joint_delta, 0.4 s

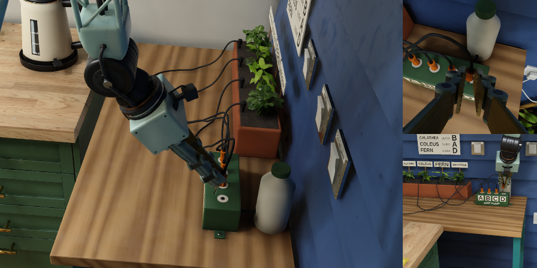R joints 26 26 143 63 -30 -10, 501 -398 143, 16 -58 -80, -98 -17 -8, 14. Torso joints 153. Camera -330 -349 843, 81 -2 -59, 3 -100 7

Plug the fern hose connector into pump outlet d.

R439548490599371492486
